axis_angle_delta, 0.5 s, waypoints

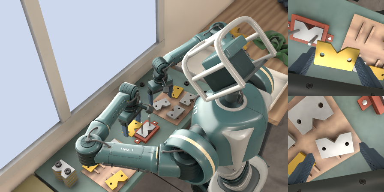R 441 -171 61, 0 0 -100, 40 92 0, 95. L 402 88 124, 0 1 -100, -9 100 1, 82. Base. Camera -247 761 1220, 46 -54 -70, -79 -62 -4

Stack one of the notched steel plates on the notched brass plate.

right position: 0.0 0.0 0.0
left position: 2.8 -8.9 -0.2; rotation: -0.03 0.01 -1.00 4.9; gripper: 7.2
